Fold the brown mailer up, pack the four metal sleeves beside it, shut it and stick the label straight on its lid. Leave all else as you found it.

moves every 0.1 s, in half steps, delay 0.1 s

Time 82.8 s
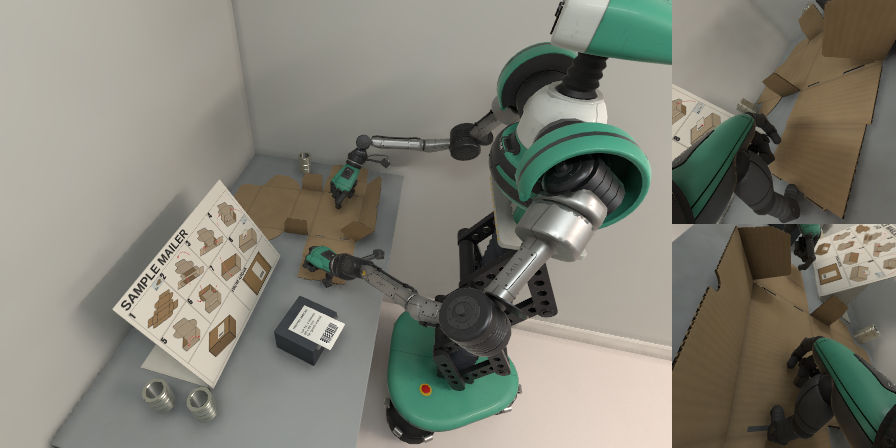C544 R512719506492600503445498417035t514512611i515581612m506544574r490540566l478539560e607661517 L490715426468594512554529421038t513490613i515418613m506457574r490460566l478461560e561641338

Ri497511504 L499476521
L500468525t508495498
L500462532
Ri498512504 L500464536t509495498
L502478532
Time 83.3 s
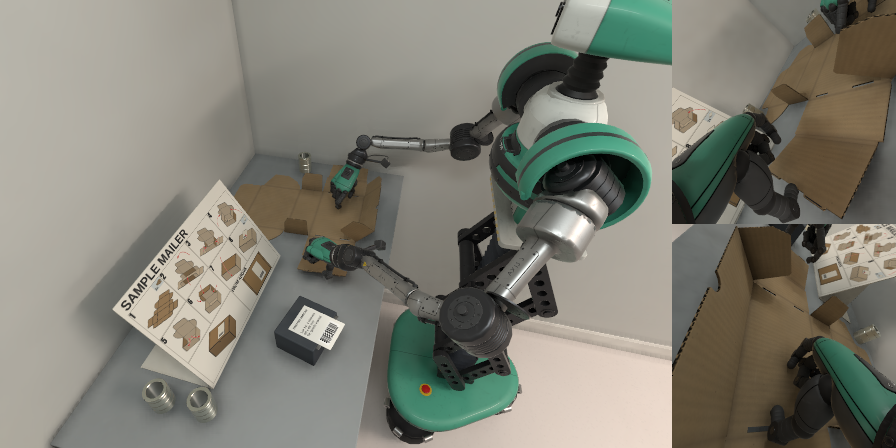C544 R512719506492600503445498417035t514512611i515581612m506544574r490540566l478539560e607661517 L491707428468594512554529421037t513490612i515418613m506457574r490460566l478461560e560638337

Lt509495498
hold
Lt510496499
hold
Ri498513504 L498508518
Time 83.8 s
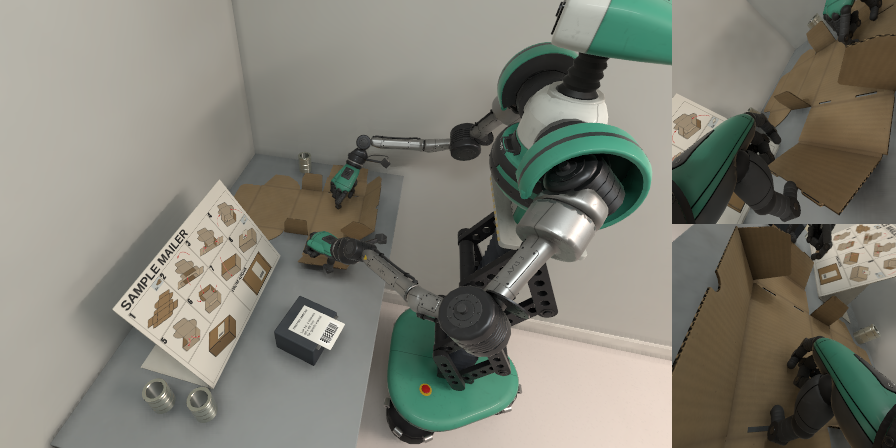C544 R512719506492600503444498417035t514513611i515581612m506544574r490540566l478539560e607661517 L491704429468594512554528421035t514488610i515418613m506457574r490460566l478461560e560637337

L500508525
L501506534t510497501
L502502545
R501538503i499513504 L502500549
L503492552t513494501
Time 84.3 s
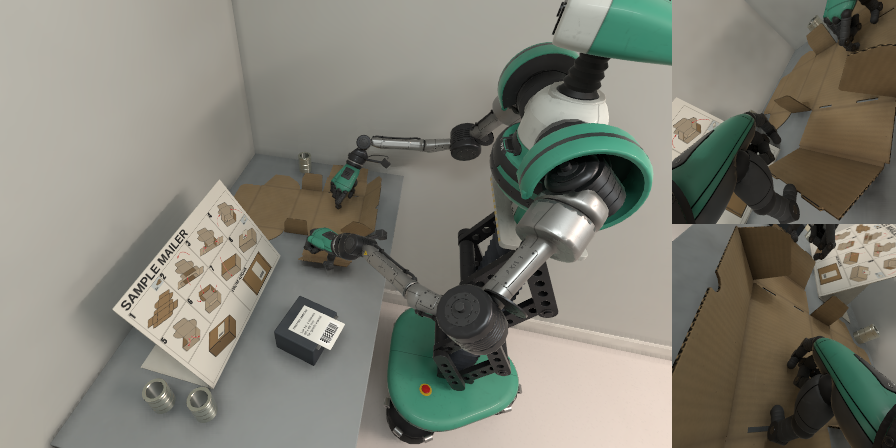C544 R512719506492600503444498417035t514513611i515581612m506544574r490540566l478539560e607661517 L491701433468594511554528421038t512490611i515418613m506457574r490460566l478461560e558637339

Rt502501501 L503484552505502498500
Ri499513504 L502474549508508496500t514494501
R501540503 L499464540508514496500
L500452538508518496500t505498500
R502538501 L503458546506520494500t502499500
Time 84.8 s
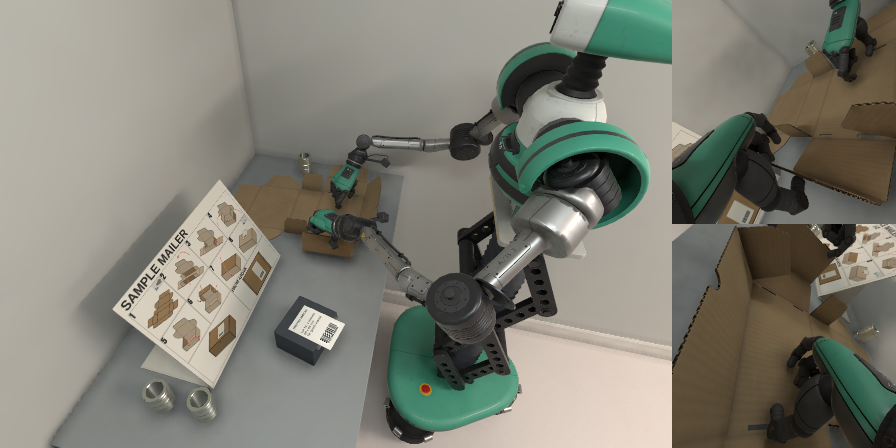C544 R512719507492600502444497417034t515514610i516582612m506544574r490540566l478539560e607661517 L494692444472594518547530417033t525485612i515418613m506457574r490460566l478461560e553633341

R502536501 L505464559504520493500t499500500
Rt501500501i498512504 L505470565503518492500t498501500e460466535
L508474570503516492500t496501500e463472540
Rt500499501i497512504 L508478570502514494500t496500500
L508486570502514494500t495500500
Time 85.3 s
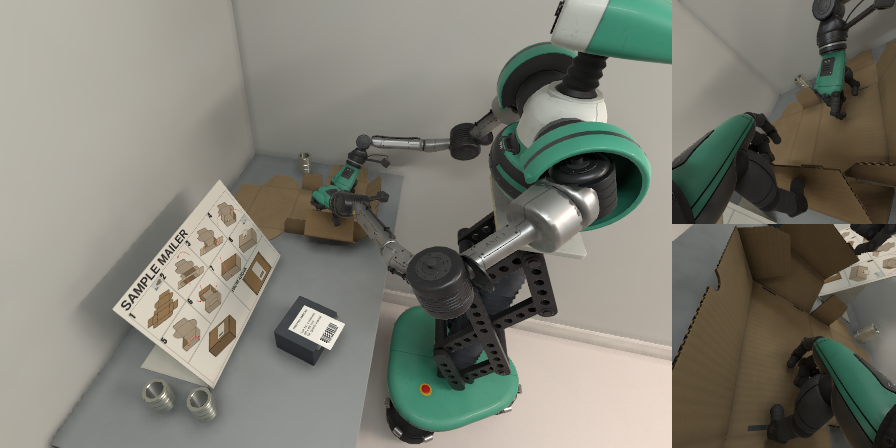C544 R512719506492600502444498417034t515513610i516582612m506544574r490540566l478539560e607661517 L498684459480595525535530411035t522488612i515418613m506457574r490460566l478461560e545627348

L507492572502516494500t494499500
Ri498512504 L507502572503520491500t494499499
L508510568502524488500t495499499
L507514566501524490500
L508518564502524494500t498500500
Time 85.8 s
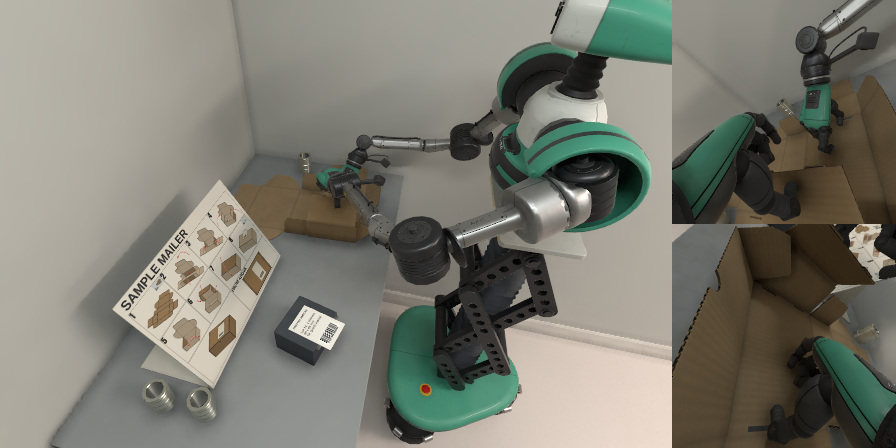C544 R512719506492600502444498417035t514513610i515581612m506544574r490540566l478539560e607661517 L502683477492596528521530407035t514487611i515418613m506457574r490460566l478461560e539624363

L510526558503522497500
Rt500499501 L507534549503518499500
L502542532500510500500t501500500
L497544516
L494532504t502501500
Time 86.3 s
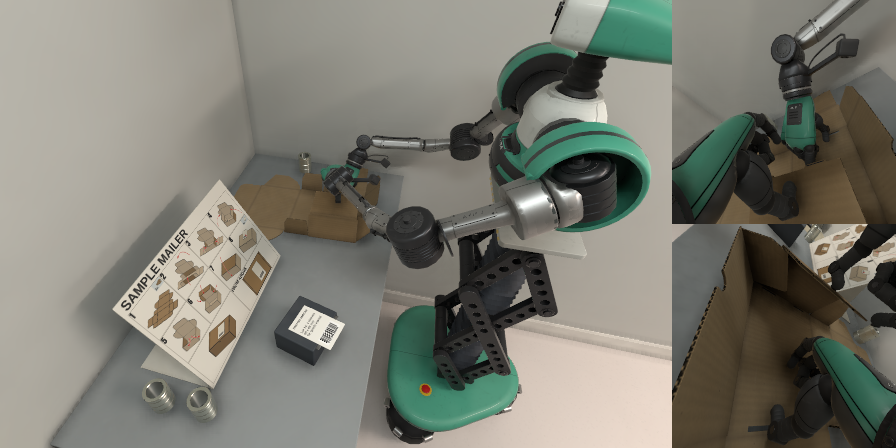C544 R512719506492600502444498417035t514513610i515581612m506544574r490540566l478539560e607661517 L506691489498595530507530405034t513486611i515418613m506457574r490460566l478461560e541632379

Lt502502501
Lt502503501
hold
L494504500t502499497i500503496
L494484498503498499500t503494496i501508495
L493460496504496499500t502495498i500501500
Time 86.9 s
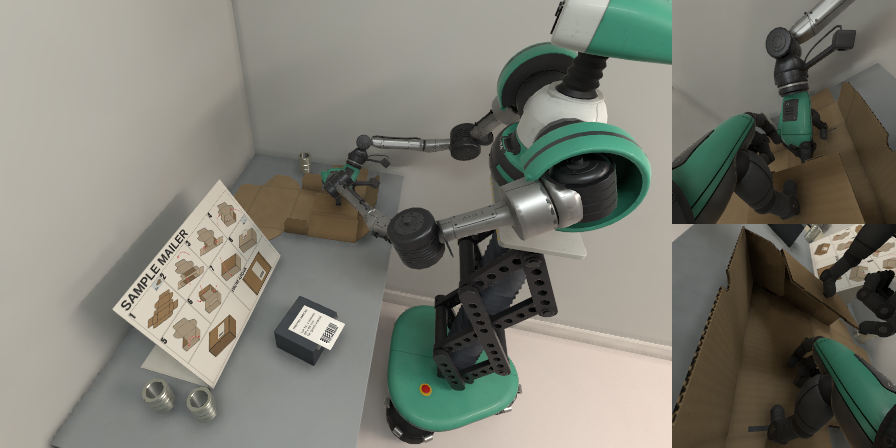C544 R512719506492600502444498417035t514513610i515581612m506544574r490540566l478539560e607661517 L506692489498595530507530405032t515485609i516420610m506457574r490460566l478461560e541632378

L489440490506492500500t501493498i501506498m500500498r500500498l501500499e483462464
L486432480504488499500t501485495i502515493m500500497r500500497l501500497
L482430460504484499500t502477491i504524486m500500497r500500497
Ri499512504 L473436444503482499500t503477490i505522488m500500497r500500497l501500497
L449468446497484503500t502485495i502512497m500500497r500500497l501500498
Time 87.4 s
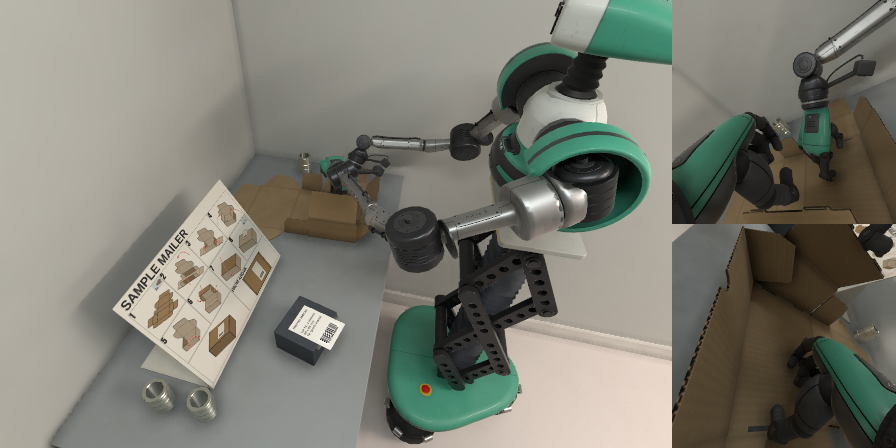C544 R512719506492600502444498417035t514513610i515581612m506544574r490540566l478539560e607661517 L504676484494594534515535407006t517468603i519438602m506457572r490460564l479461557e537623368

L423500461493488508500t499516506i496486508m500500503r500500502l500500502
Rt499498501 L402522477490492511500t499518507i496485508r500499503l500500504e495496520
L397530486487492513500i496486506
L406536489485492512500r500500502
L422544488487494513500i499498501
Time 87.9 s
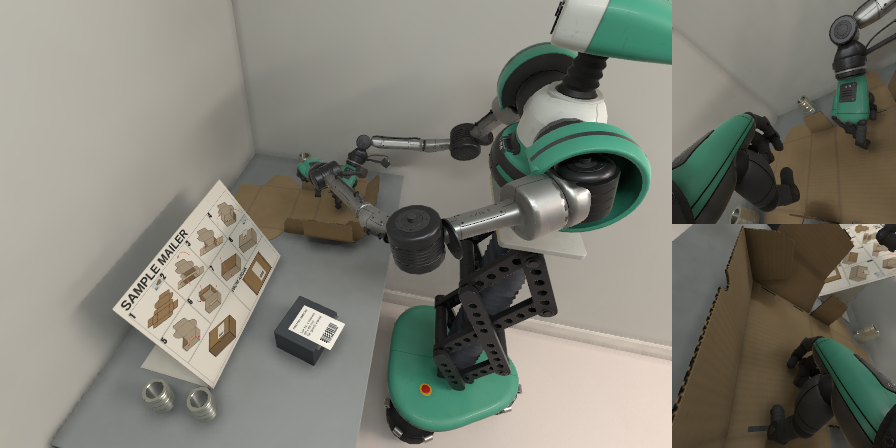C544 R512719506492600502444498417035t514513610i515581612m506544574r490540566l478539560e607661517 L482675473482595526523530407017t517475606i517431607m506457574r490459565l479461559e536620369

L434554488490496511500
L444566489490496511500
L456578491488496511500
L465578497490498509500
Ri498513504 L479552499
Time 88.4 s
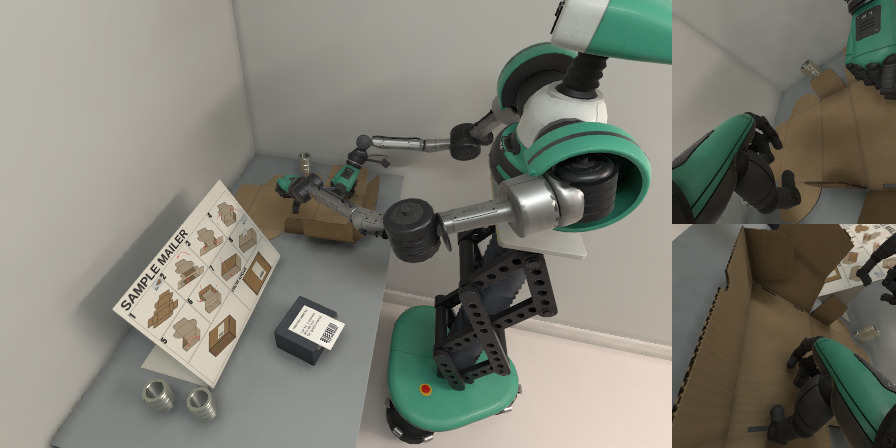C544 R512719506492600502444498417035t514513610i515581612m506544574r490540566l478539560e607661517 L469689470473595516524523406018t517476606i517430608m506457574r490460566l479461560e538625378

hold
L493506502
hold
L495508502498500499500
L496520501
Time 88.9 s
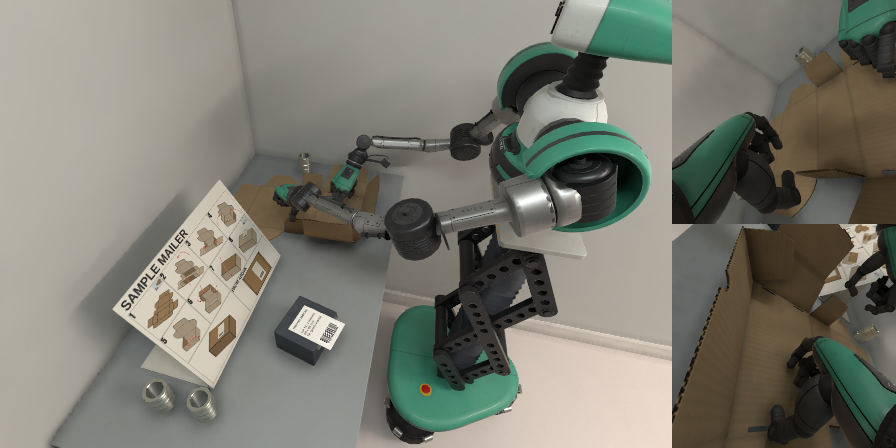C544 R512719506492600502444498417035t514513610i515581612m506544574r490540566l478539560e607661517 L467695469470594515524522405018t517476606i517430608m506457574r490460566l479461560e539629382

L494532498
L493538496498500499500
L493536496
L494538498
L494536498497500501500
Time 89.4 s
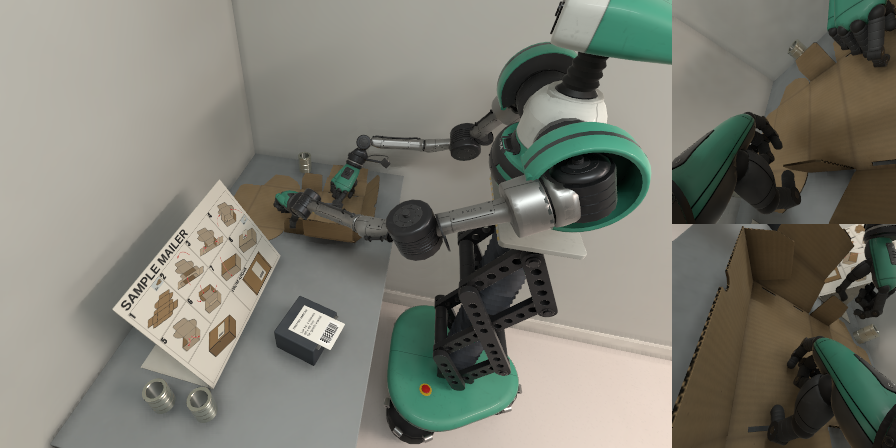C544 R512719506492600502444498417035t514513610i515581612m506544574r490540566l478539560e607661517 L467702468470594513524521405018t517476606i517430608m506457574r490460566l479461560e542633386

L496524499
L494510500
hold
L493506502501500498500
hold
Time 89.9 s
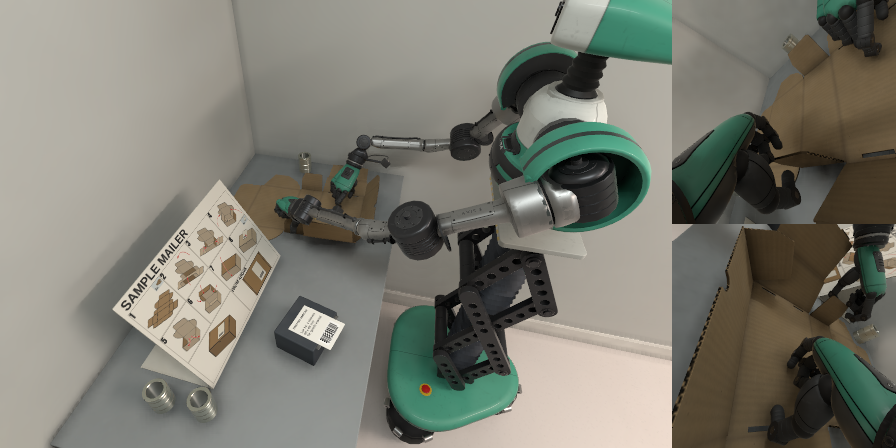C544 R512719506492600502444498417035t514513610i515581612m506544574r490540566l478539560e607661517 L467706467469594512524520405018t517476606i517430608m506457574r490460566l479461560e543634387

hold
Lt500497500i500503500
Lt500495500i500505500
Rt499498500
Li500505500
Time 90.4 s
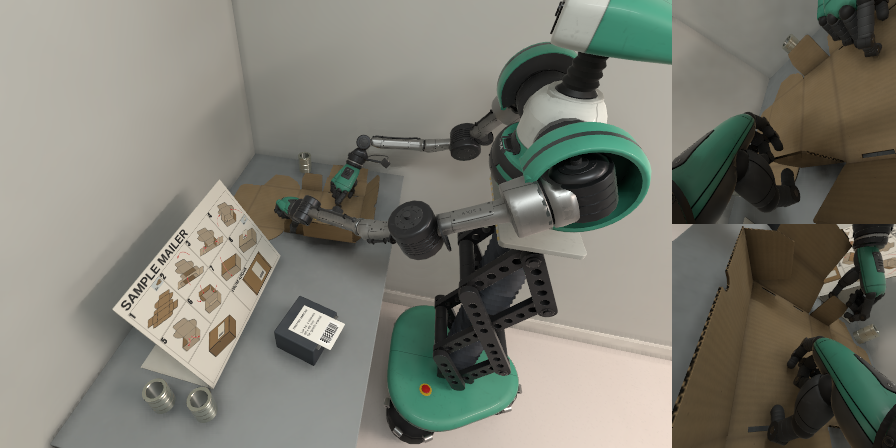C544 R512719506492600502444498417035t514513610i515581612m506544574r490540566l478539560e607661517 L467706467470594513524520405013t517473607i517433608m506457574r490460566l479461560e543634387

Li500505500
Rt499499501 Lt500499500i500505500
Lt500498500i500505500
Lt500496500i500505500
Lt500496500i500505500
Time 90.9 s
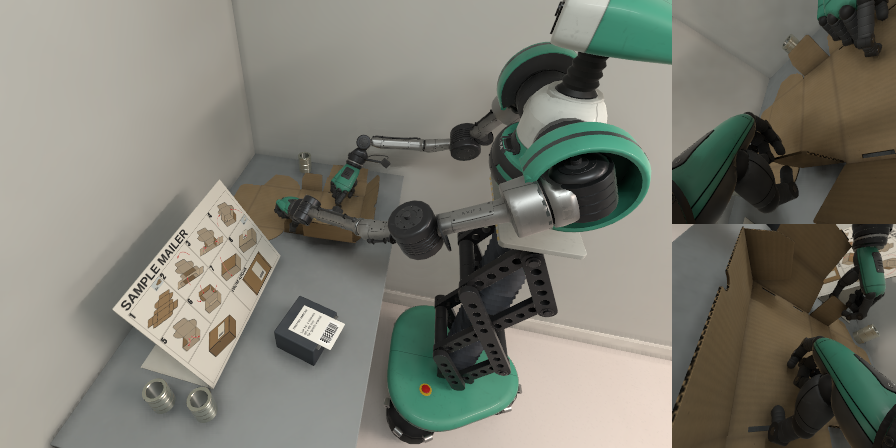C544 R512719506492600502444497417035t513512610i515581612m506544574r490540566l478539560e607661517 L467706467470594513524520405007t517470607i518440608m506457574r490460566l479461560e543634387

Rt500500501 L495504502t501496500i501505500
Ri499514504 Lt500497500i501505500
Lt500497500i501505500
Rt500499500 Lt500497500
Rt500499500 Lt500499500i500501500
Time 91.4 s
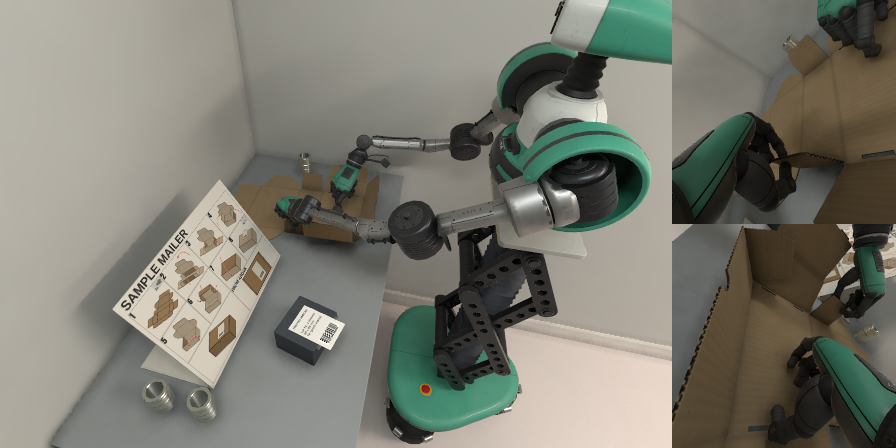C544 R512719506492600502444497417035t514513610i515582612m506544574r490540566l478539560e607661517 L467706467470594513524520405000t517465607i519447609m506457574r490460566l479461560e542634387

Lt501494496i501507495m500500499r500500499l500500499
Ri498513504 Lt502487491i503513490m500500497r500500497l500500497
Lt503482488i504518486
L499496504i504517487m500500497r500500497
L507490504t503481488i504518486m500500497r500500497l501499498e489484475
L514486503i504518486m500500497l501499498e484476465
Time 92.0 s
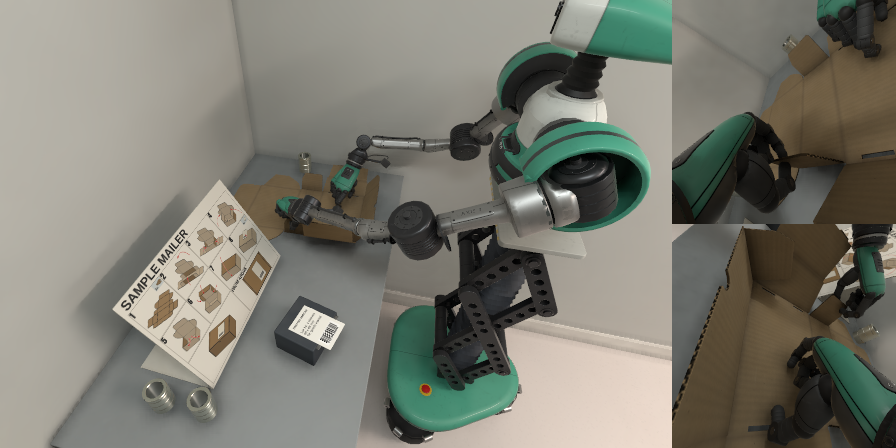C544 R512719506492600502444497417035t514513610i515581612m506544574r490540566l478539560e607661517 L467705467470594513523520405000t517464607i519448608m507457571r490460563l479460557e542634386

Rt501499501 L519484500m500500497r500500497l501499498e486474461
Ri498513504 L525484500m500500497r500500497l500500498e488474462
L533484503e489474464
L538488507t505480486i504517487m500500497r500499497l500500498
Ri498512504 L542494508
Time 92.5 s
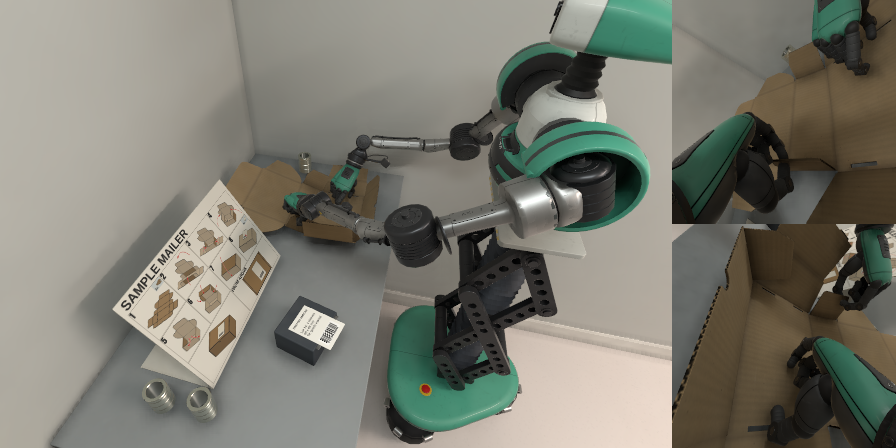C544 R512719506492600502444497417035t514512610i516581612m506544574r490540566l478539560e607661517 L474701467469594513523521405000t515464607i519449608m507456566r490460559l479460554e539628376

L543500510499498497500
L542506512499496497500i504516488m500499498r499499499l500499499
Ri497512504 L542512514501492498500
L539516516501490498500
L532518513500490500500t509480485r500498499l500500499
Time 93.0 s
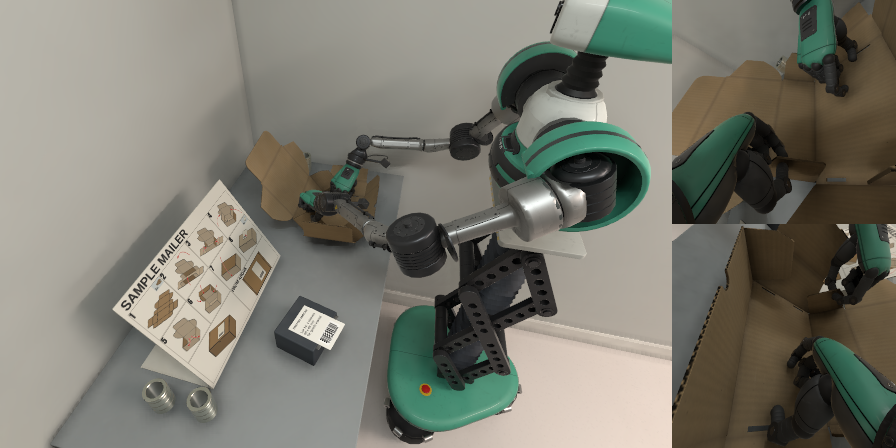C544 R512719506492600502444497417035t514512610i516581612m506544574r490540566l478539560e607661516 L486701469469594512526521406000t513464607i519450608m507456563r490458557l478459552e540629371

L528520510500490500500
L523520508
L519520506501494498500
hold
L505510504
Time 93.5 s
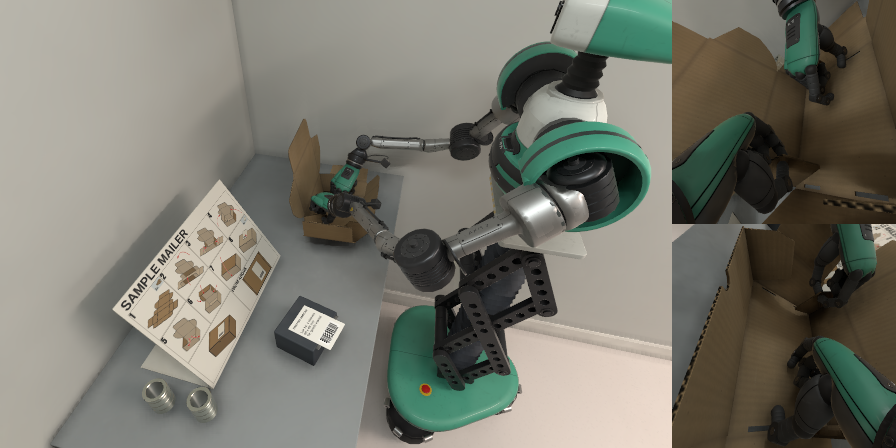C544 R512719506492600502445497417035t514512610i515581612m506544574r490540566l478539560e607661516 L493704471468594510533521408000t515463606i519450608m507455563r490457556l478459551e545638369

hold
hold
hold
L499510504
Rt502500501 L499516504
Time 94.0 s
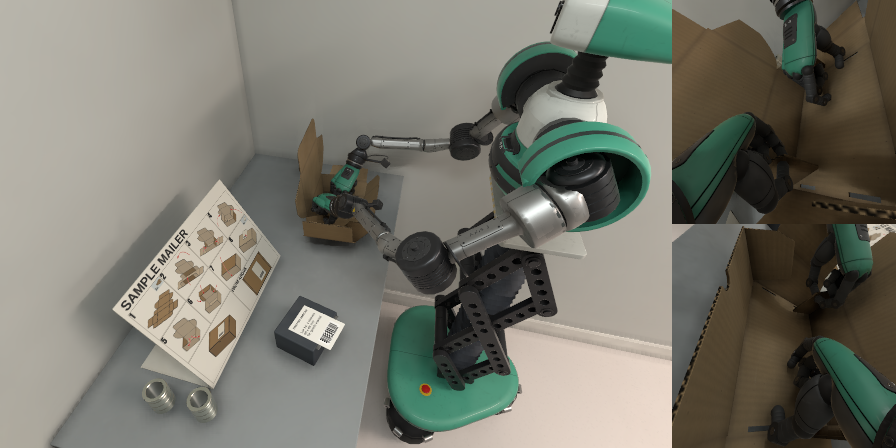C544 R512719506492600502445497417035t514512610i515581612m506544574r490540566l478539560e607661516 L494705471468594510533521408000t515463606i519449608m507455563r490457556l478459551e545638369

L497520503
L496522501498500499500t507482488
Ri498511505
hold
R502538501
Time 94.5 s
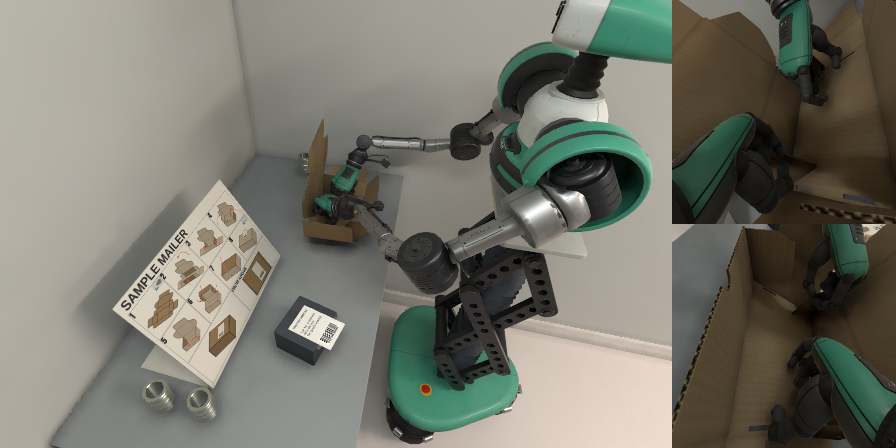C544 R512719506492600502445497417035t514513610i515581612m506544574r490540566l478539560e607661516 L495706471468594510533521408000t516463605i519449608m507455563r490457556l478459551e546639370

hold
R501536503
R503516503i499511504 L491518501
R504492506505502491500 L492522499
R501468503 L492522497
R498442499t500499501i500502501 L494522494
R497424497500502500500i501493498
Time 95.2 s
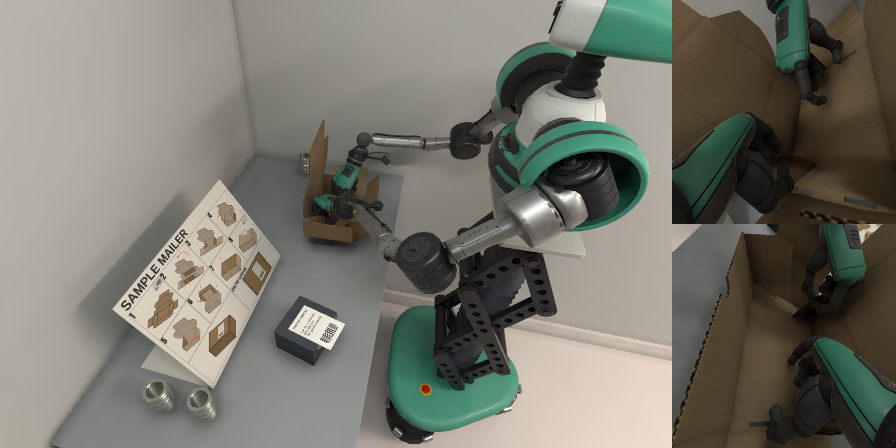C544 R513716507495600503444500417040t516512611i514592616m506544574r490540566l478539560e608661518 L494707472468594510533521408000t516463604i519449608m507455563r490457556l478459551e546640370

R495418490497504503500i501491497
R490414480493504508500i501493497 Lt506482491
R487416476492506512500 L493522496
R489446483
Ri500499500 L496524494
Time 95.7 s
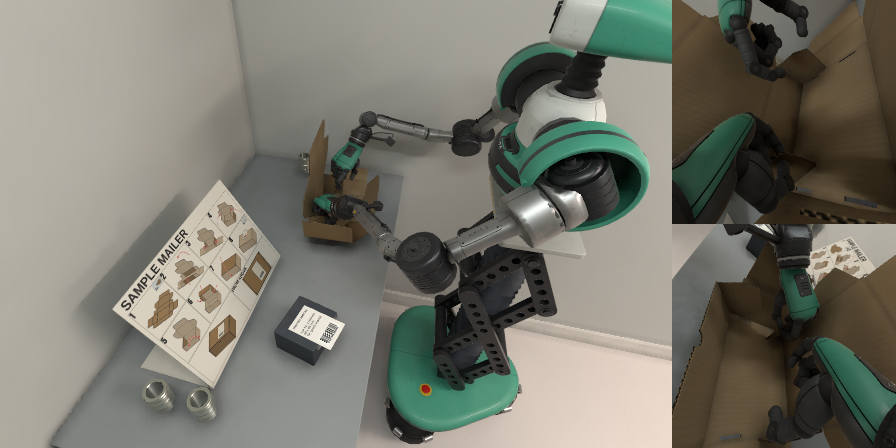C544 R512693503489599500441494419037t515511612i515583613m506544574r490540566l478539560e609660520 L494707472468594510533522408000t517463604i519449608m507455562r490457556l478459551e546640370

R496500501
Lt503483491i504517487
hold
hold
R496502501
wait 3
L495522490
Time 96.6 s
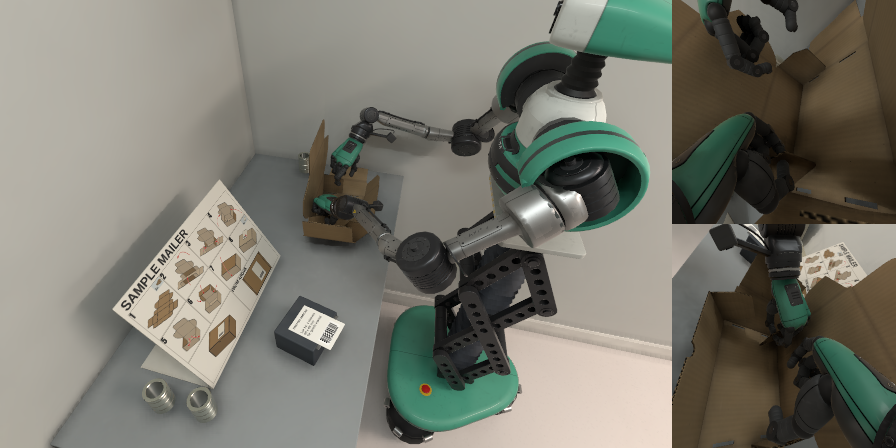C544 R511691502488599500441493420036t515511612i515582613m506544574r490540566l478539560e609660520 L494707472468594510533522408000t516463604i519449608m507455562r490457556l478459551e546640370

L494518481
L492516474
R498500499 L490516467
R498500499 L489514458
L490514450
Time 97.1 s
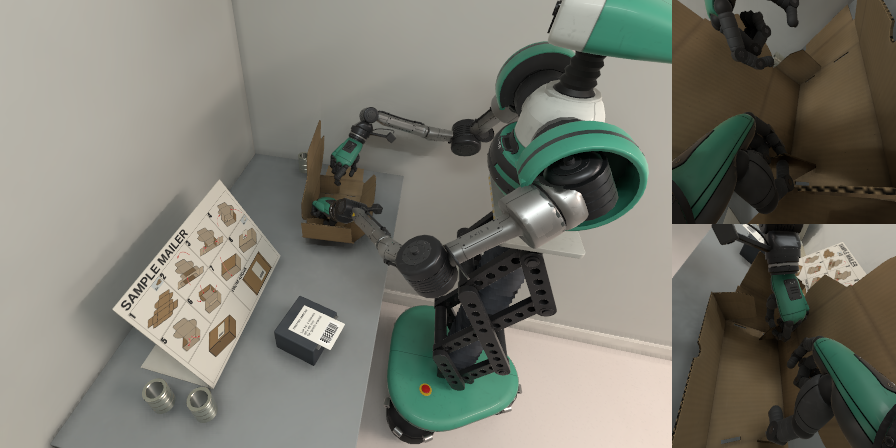C544 R511691502488599500441493420036t515511612i515582613m506544574r490540566l478539560e609660520 L493707467468594510533521408000t516463604i519449608m507455562r490457556l478459551e546639367

L492512449
L491512446
L489514446
L489514446
L490514448
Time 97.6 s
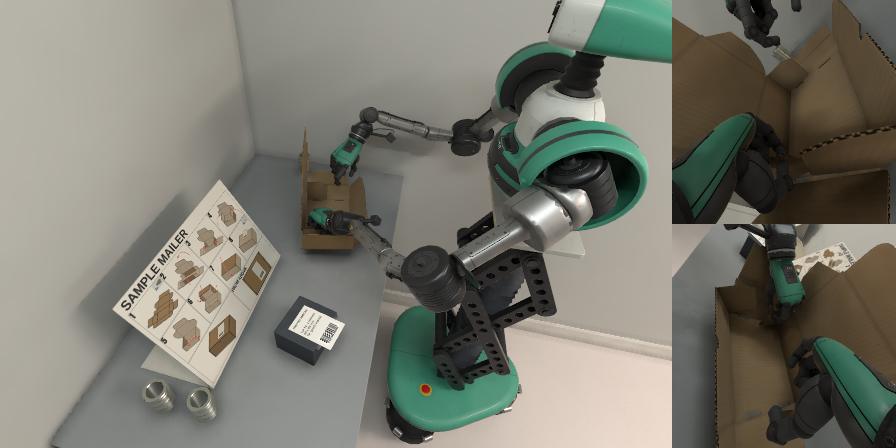C544 R511691502488599500441493420036t515511612i515582613m506544574r490540566l478539560e609660520 L491707454468594510533521408000t516462604i519449608m507455562r490457556l478459551e547636356

L493514453
L494514462
L494514468
L493514477
L494514485
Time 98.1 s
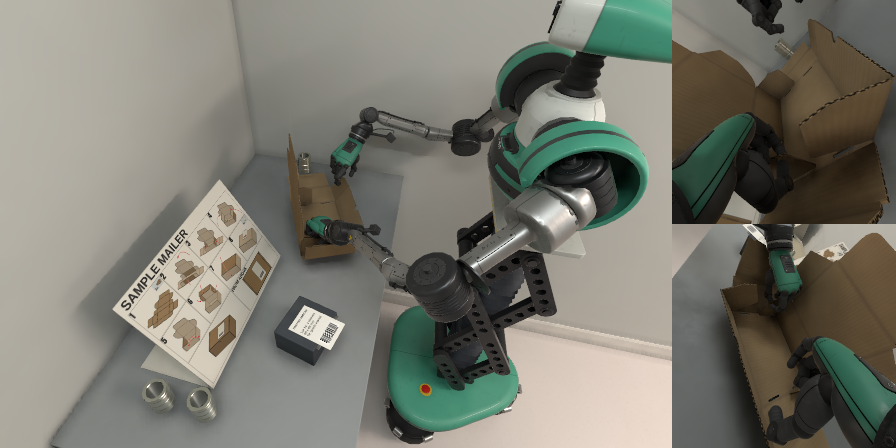C544 R511691502488599500441493420036t515511612i515582613m506544574r490540566l478539560e609660520 L490707447468594510533521408000t516462604i519449608m507455562r490457556l478459551e548633351

hold
hold
Re499506491
Re495514471
R497500497e491522452
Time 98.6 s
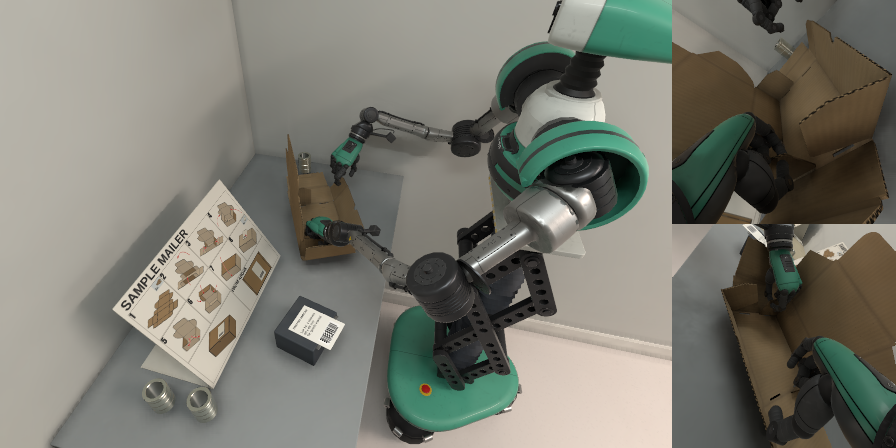C544 R511691502488599500441493420036t515511612i515582613m506544574r490540566l478539560e609660520 L490707447468594510533521408000t516462604i519449608m507455562r490457556l478459551e548633350

R497498497e487520440
R496498499500500500500e485518438
Re483512437
R499502497e485510451
Re492504474
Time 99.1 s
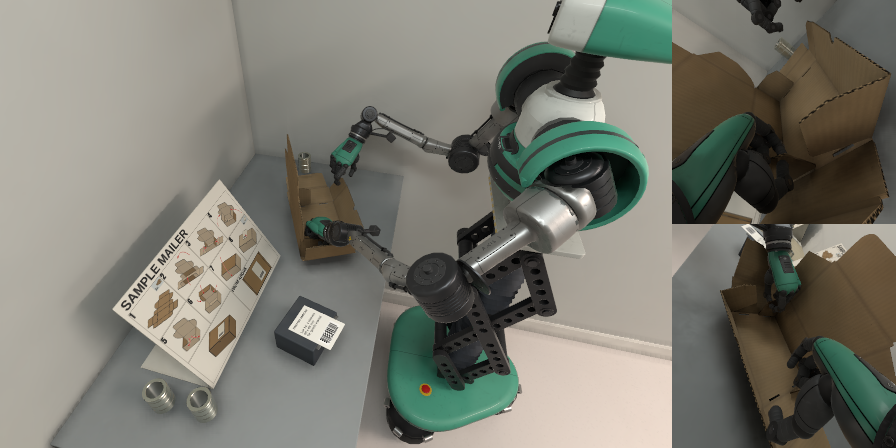C544 R511691502488599499441492420036t515511612i515582613m506544574r490540566l478539560e605665502 L490707446468594510533521408000t516462604i519449608m507455562r490457556l478459551e548633350

R498500499
hold
hold
R462506483497488490500e456474529
R426514468494478481500e411444550
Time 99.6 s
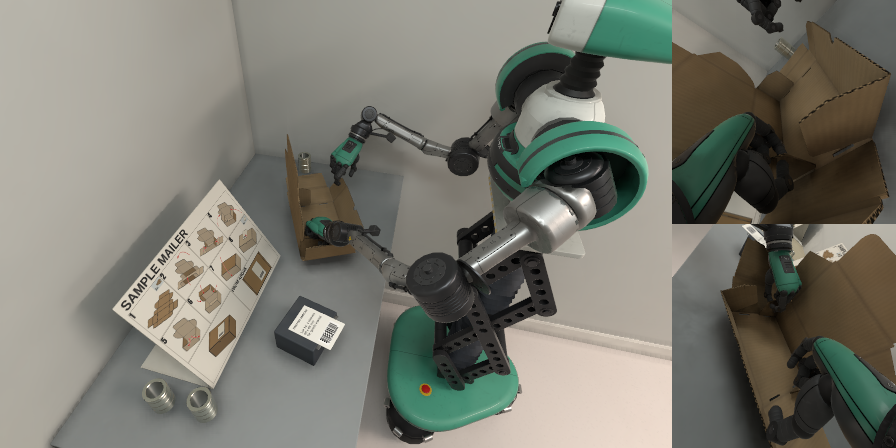C544 R509691500490600498444493418036t515511612i515582613m506544574r490540566l478539560e601664504 L490707446468594510533521408000t516462605i519449608m507455562r490457556l478459551e548633350

R421522471495478477500e400428544
R436530476494482481500e413428525
R465538486496488486500e443448512
R489550494501494492500e472474501
R501562498502496494500
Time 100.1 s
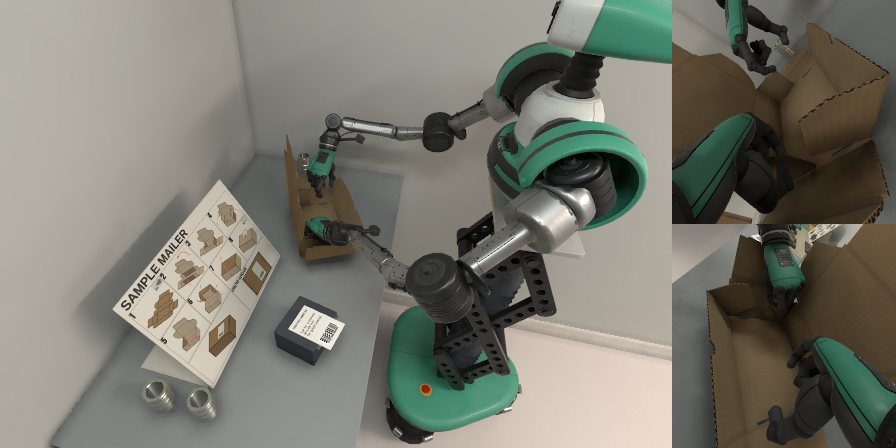C544 R496699495507600494455497411036t515511612i515582613m506544574r490540566l478539560e582649510 L490707446468594510533521408000t516462604i519449608m507455562r490457556l478459551e548633350

R501566496501496496500
R503562497 Lt505483490
R503552497
R506538500502500501500
R506526502
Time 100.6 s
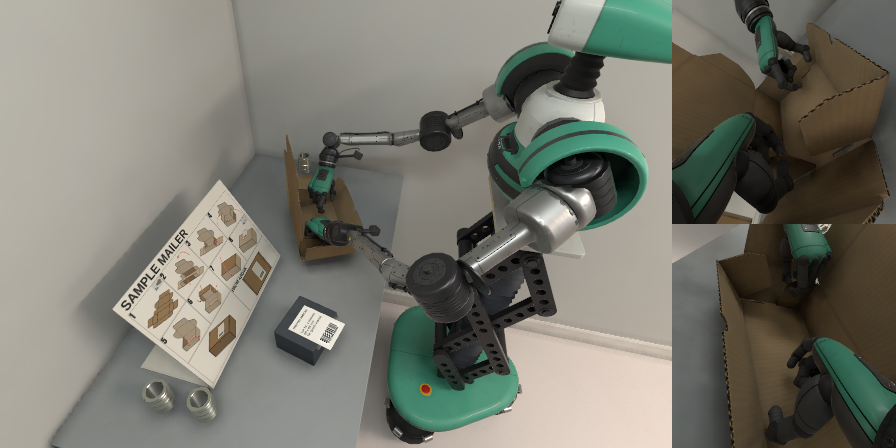C544 R497714494509599495457499410036t515511612i515582613m506544574r490540566l478539560e579647508 L490707446468594510533521408000t516462604i519449608m507455562r490457556l478459551e548633350

R504514501
hold
hold
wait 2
R501500498
hold
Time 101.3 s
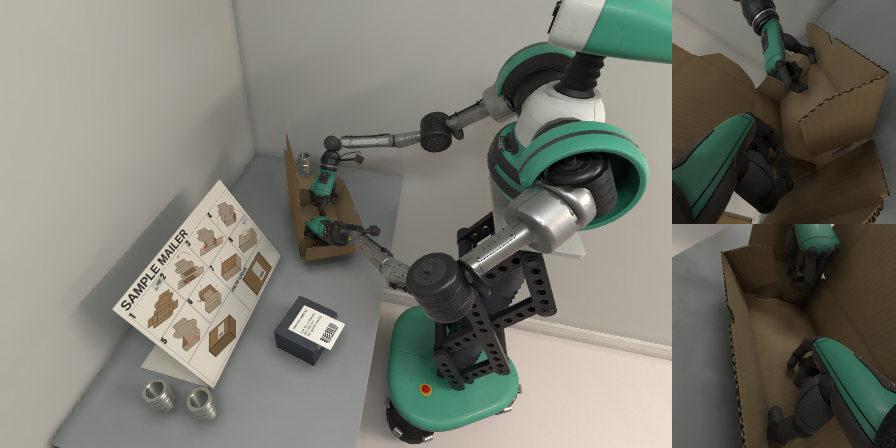C544 R498717494509599495457500410036t515511612i515582613m506544574r490540566l478539560e579648507 L490707446468594510533521408000t516462604i519449608m507455562r490457556l478459551e548633350

hold
hold
R507500498
R514500496 L497514490
R516502495500502500500 L498514489
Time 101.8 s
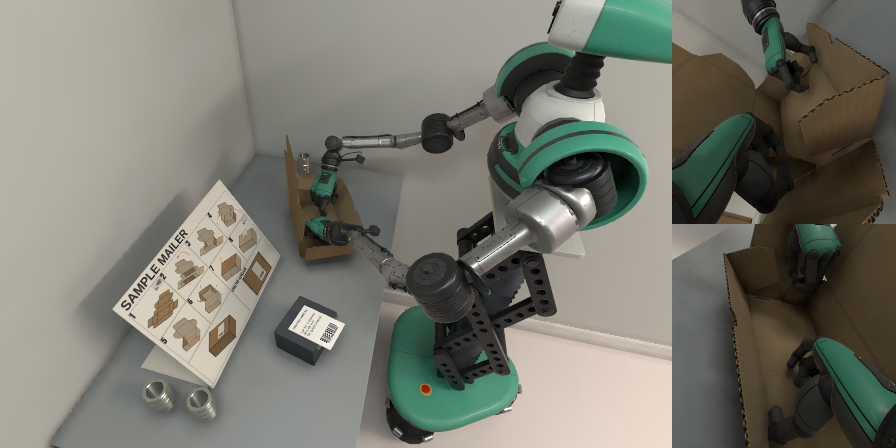C544 R500717494509599495457500410036t515512612i515582613m506544574r490540566l478539560e582650508 L490707446468594510533521408000t516462604i519449608m507455562r490457556l478459551e548633350

R520502492500504500500 L498514489
R526502486499506497500 L498514487
R530502481499506497500 L496514486
R533500478500506500500 L497514484
R536502474500506500500 L497514484
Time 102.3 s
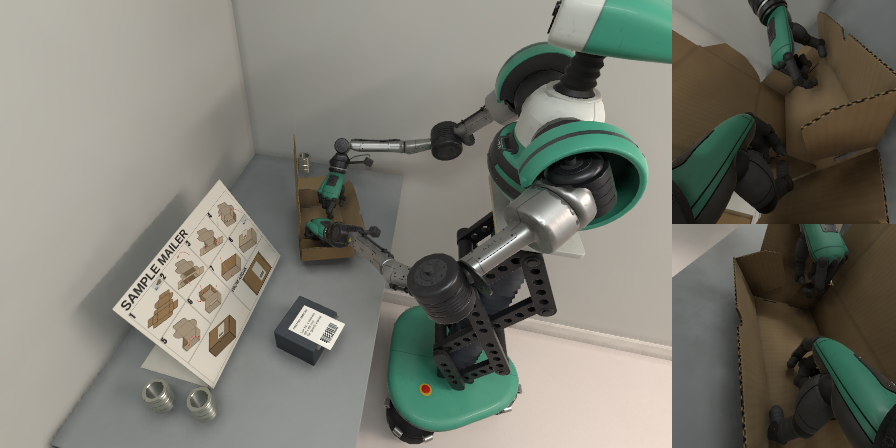C544 R506717491509599495453500412036t515512612i515582613m506544574r490540566l478539560e589656508 L490707445468594510532521408000t516463605i519449608m507455562r490457556l478459551e548633349

R538502471500506500500 L497514484
R538502469498506499500 L497514484
R536502468498506499500 L498514482
R532502469500506500500 L498514482
R529502470500506500500 L499514485
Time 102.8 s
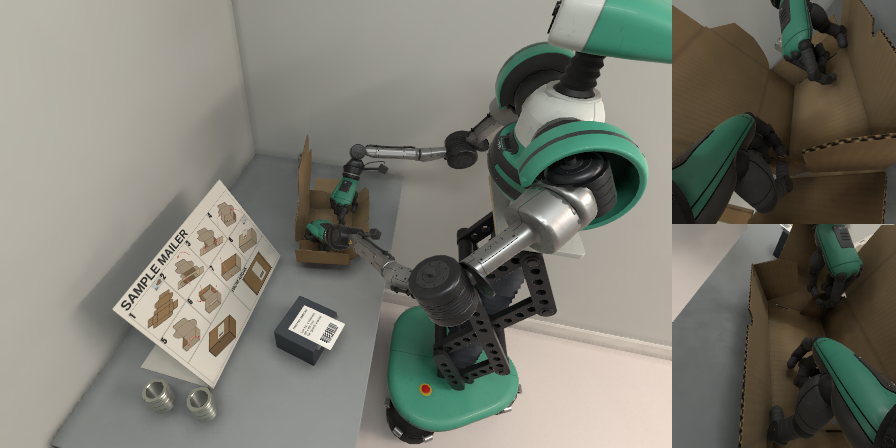C544 R516716483508599494448500414036t514512612i515582613m506544574r490540566l478539560e602663507 L490707443468594510532521408000t515463605i519448609m507455563r490457556l478459551e549632348

R527502471498506499500 L499514485
R521502476499506497500t502499500 L498514487499498497500
R516500478501504498500 L498514487
R512500483500502500500
R508500488500502500500 L498516489
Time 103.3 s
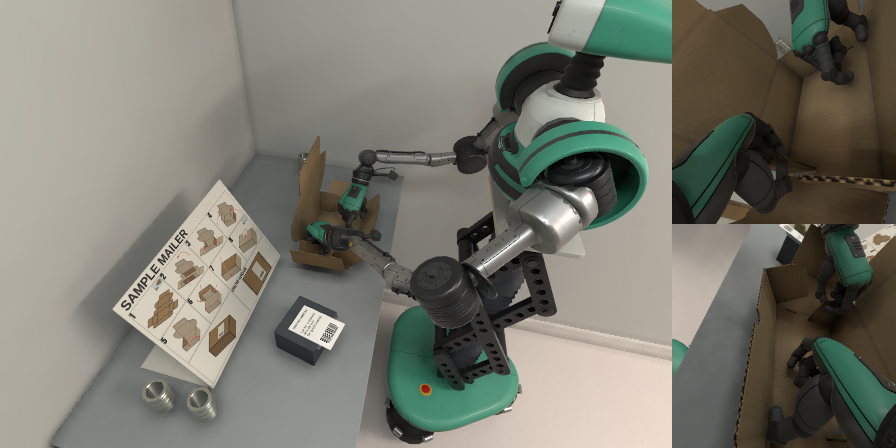C544 R522716476509599494445500417036t515512611i515582613m506544574r490540566l478539560e611667505 L490707442468594510533521408000t514463605i519448609m507455563r490457556l478459551e549631346

R504502493t501500501 Lt507482489
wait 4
L497518490
L497520490
L497522490
hold
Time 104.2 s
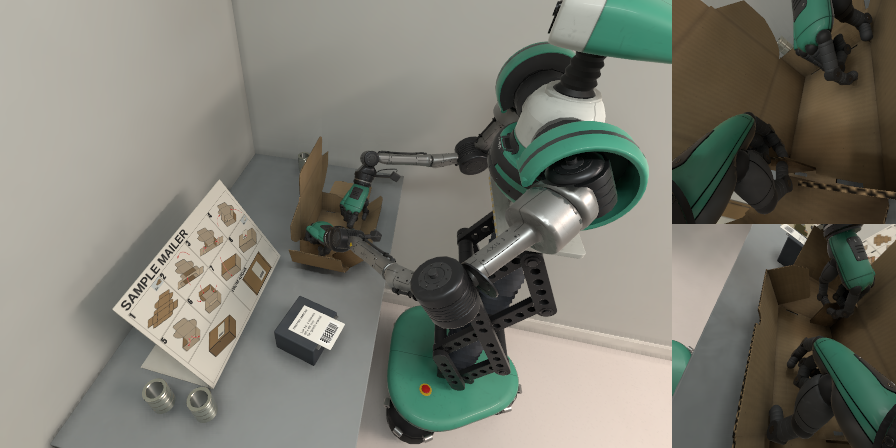C544 R523716475509599494444500417036t515512612i515582613m506544574r490540566l478539560e612667505 L490707441468594511532521408000t514463605i519448609m507455562r490457556l478459551e549631346

hold
R502476501509506511500 L497524490
R506450502516512522500t502499500
R503432499515514524500t500499500 Lt505482490
R491426495508514520500t499500500e523506495
R469418492500514517500e498502489
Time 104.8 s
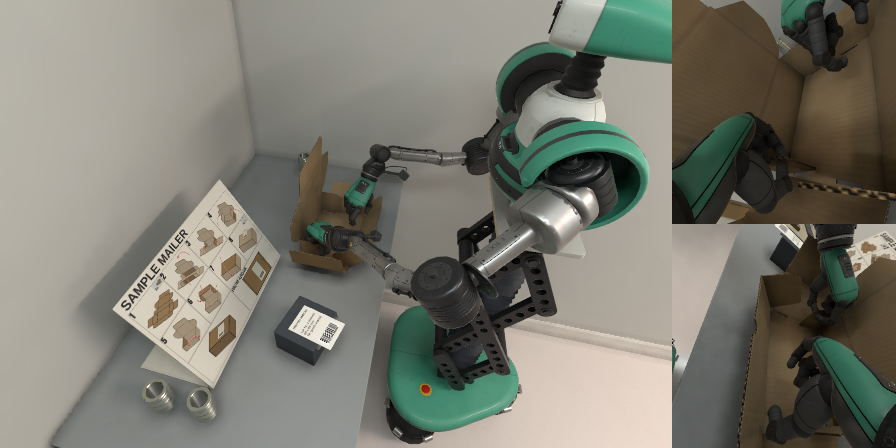C544 R524707476496600502439500421036t516511612i515582613m506544574r490540566l478539560e619668506 L490707442468594511532521408000t514463605i519448609m507455562r490457556l478459551e549631346

R450416487494512517500e474500485
R437414480492512516500e456492498
R433420473492514516500e451488507
R435424463494516519500e451486507
R438432451495518520500e454486499
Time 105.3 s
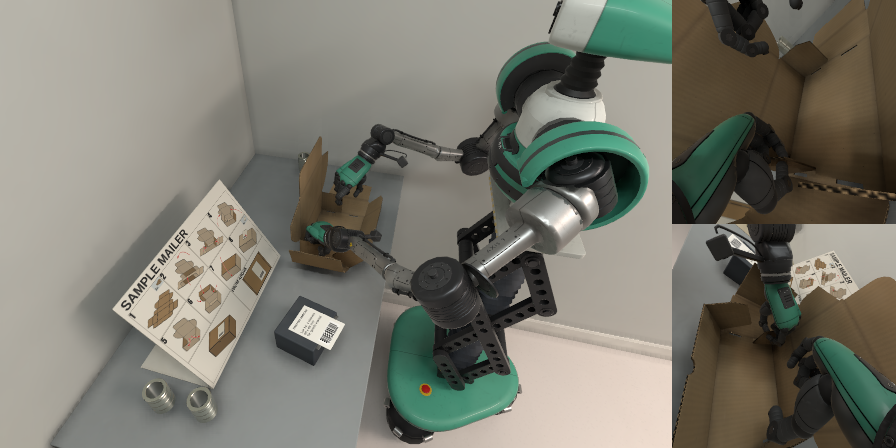C544 R511685471480598500430486430036t515512612i515582613m506544574r490540566l478539560e612667505 L490707442468594511533521408000t514463605i519448609m507455562r490457556l478459551e549631346

R439440439500518519500e448482499 L498524489
R438448434500518517500e439474505
R432464451500512513500e432464513
R426480475e434460509
R423494497e439458511
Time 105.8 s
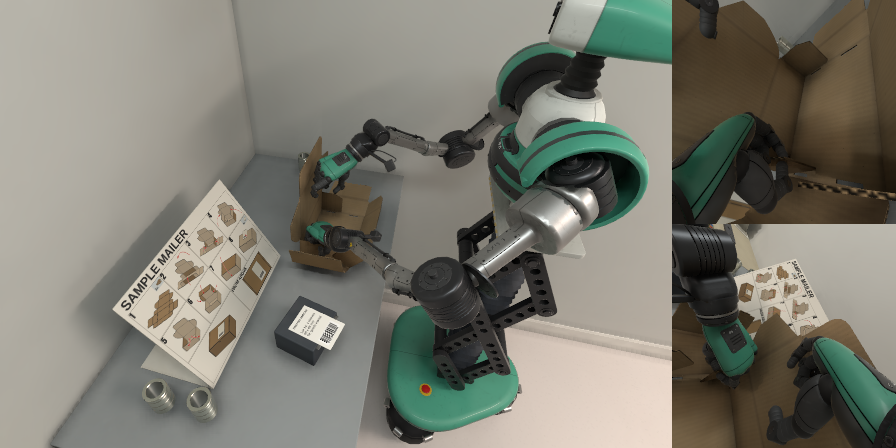C544 R492669457466594504423474441036t515512612i515582613m506544574r490540566l478539560e592658507 L490707441468594511533521408000t514463605i519448609m507455562r490457556l478459551e549632346

R427504511500500500500e448460510
R435508516e461468503
R451510513e473476504
R493506508e500494513
R536504506
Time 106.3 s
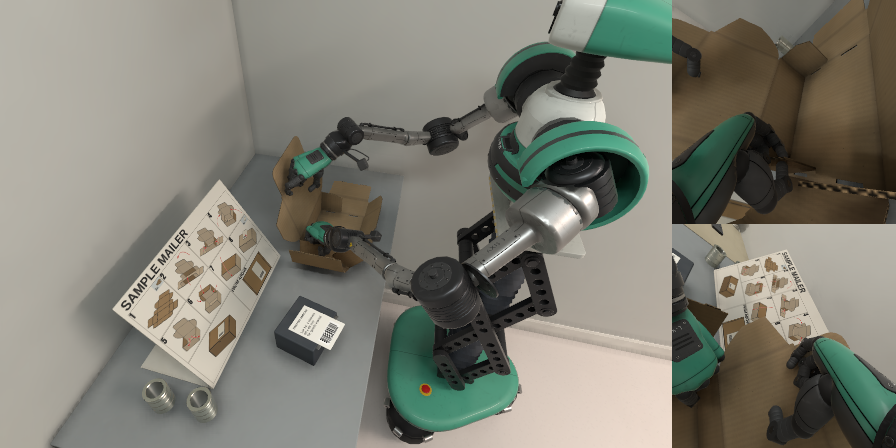C544 R477669459466594503424474441036t515512612i516580613m506544574r490540566l479539560e583651508 L490707441468594511533521408000t514463605i519448609m507455562r490457556l478459551e549631346

R571504508i499501500
R590506516
R588512532498500495500i500501500
R578520550494500492500
R571530564491502489500
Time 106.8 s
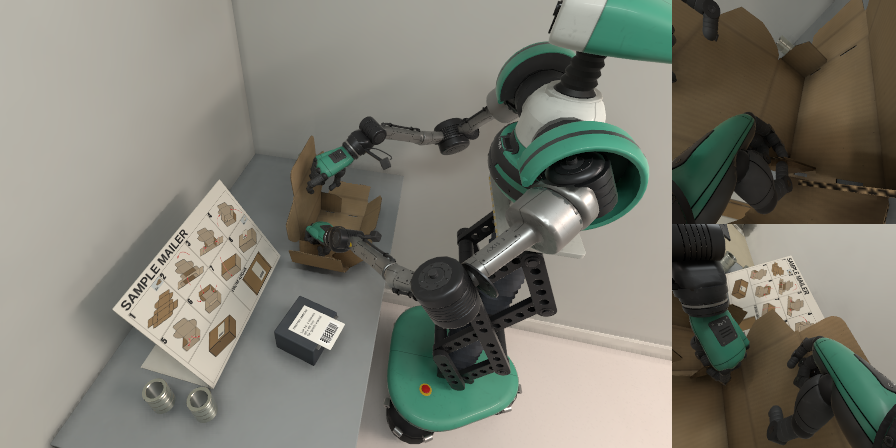C544 R495670463466594503423474441036t515512612i515582613m506544574r490540566l479539560e597657517 L490707441468594511533521408000t514463605i519448609m507455562r490457556l478459551e549631346

R570538573490502486500i500499500
R570544575490502486500
R571546571490502486500
R499496502497500501500 L501500504500500500500 B500500500
hold
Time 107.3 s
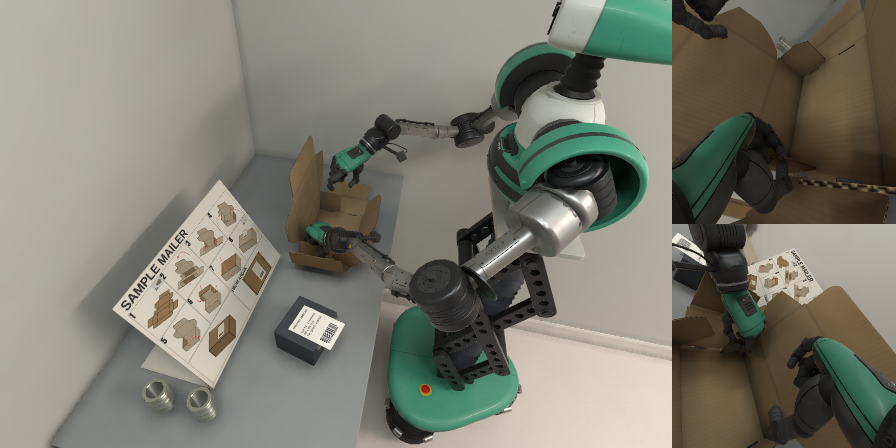C544 R507675473472596498421475443036t515512612i515581613m506544574r490540566l478539560e611657527 L490707441468594511533522408000t514463605i519448609m507455562r490457556l478459551e549631346

hold
R499500502
hold
R499500502e500504494
Re505520472
